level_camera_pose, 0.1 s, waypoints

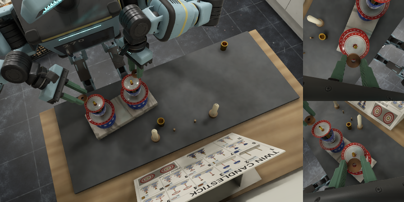R -294 690 360, 64 77 -9, -13 -1 -99, 31. L -110 691 452, -12 98 -12, -67 1 74, 31. Base. Camera 916, -7 90 44, 100 8 0
R427672340564577491487499401031 L472673363488598488433501574031 B500500500

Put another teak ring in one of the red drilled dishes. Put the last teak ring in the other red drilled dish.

R433672339564577491487499401001 L468673360488599488433501574000
